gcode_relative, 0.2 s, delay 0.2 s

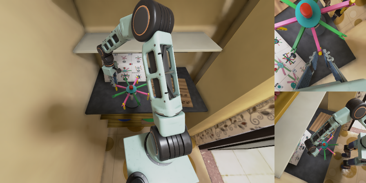R 528 182 195, 0 0 -100, -84 55 0, 25. Camera -8 119 752, 59 -13 -80, -22 -98 0

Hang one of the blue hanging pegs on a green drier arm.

G91 G1 X-3.7 Y-7.7 Z16.1 A0.0 B0.0 C0.0 S29.8
